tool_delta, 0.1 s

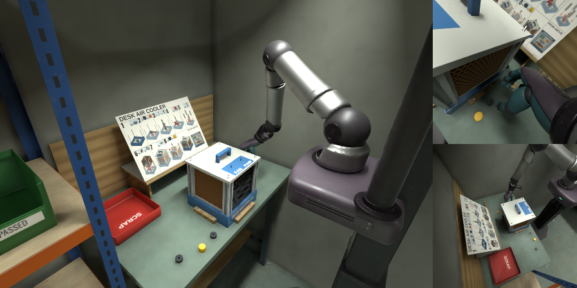R 145 606 977, -5 98 -19, -96 0 26, 39, tips 15 20 125, 24 74 126, 7 74 125, -10 41 66, -21 40 59. Base. Camera 735, 0 46 89, 100 -1 0

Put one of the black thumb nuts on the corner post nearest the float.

R487501567501501497501t500500500i500501500m500501500r500500500l500500500
